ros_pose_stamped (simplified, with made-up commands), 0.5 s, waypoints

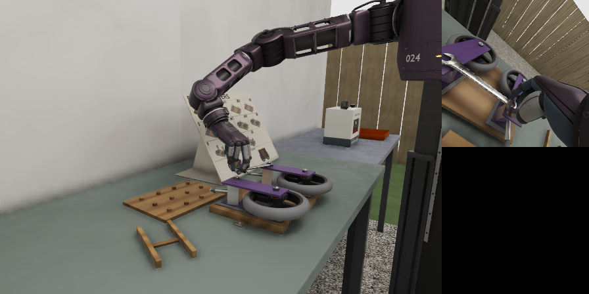R 493 -195 100, -1 3 -100, -43 90 3, 11, tips 13 31 104, 22 57 107, 4 52 107, -8 36 47, -18 35 43. Base. Camera 836 448 307, -41 -89 -21, -91 42 1
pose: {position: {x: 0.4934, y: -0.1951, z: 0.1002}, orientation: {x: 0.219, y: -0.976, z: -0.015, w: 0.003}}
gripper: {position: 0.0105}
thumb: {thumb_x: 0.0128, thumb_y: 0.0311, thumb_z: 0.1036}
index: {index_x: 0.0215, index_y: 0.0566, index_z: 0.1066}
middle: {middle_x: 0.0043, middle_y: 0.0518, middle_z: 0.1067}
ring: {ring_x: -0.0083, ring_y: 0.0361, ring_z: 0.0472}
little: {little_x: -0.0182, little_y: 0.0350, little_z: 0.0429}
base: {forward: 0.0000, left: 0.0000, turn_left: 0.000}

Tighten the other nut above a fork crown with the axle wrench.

pose: {position: {x: 0.4982, y: -0.1904, z: 0.1005}, orientation: {x: 0.207, y: -0.978, z: -0.016, w: 0.004}}
gripper: {position: 0.0001}
thumb: {thumb_x: 0.0127, thumb_y: 0.0438, thumb_z: 0.0987}
index: {index_x: 0.0193, index_y: 0.0471, index_z: 0.1042}
middle: {middle_x: 0.0046, middle_y: 0.0450, middle_z: 0.1039}
ring: {ring_x: -0.0084, ring_y: 0.0355, ring_z: 0.0468}
little: {little_x: -0.0179, little_y: 0.0350, little_z: 0.0429}
base: {forward: 0.0000, left: -0.0001, turn_left: 0.000}
